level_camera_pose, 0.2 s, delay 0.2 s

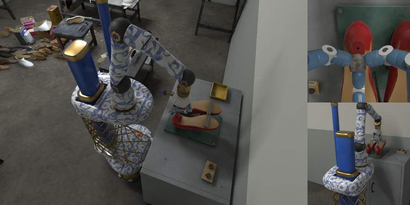R 147 828 555, -1 100 0, 76 1 65, 18, tips 0 -19 132, 14 8 132, -13 8 132. Base. Camera 986, 2 81 59, 100 -2 0
R537707389499600500576501565018t500500500i500500500m500500500 B500500500

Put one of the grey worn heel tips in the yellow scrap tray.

R549704400499600500576501565003t500515489i479488481m520488481
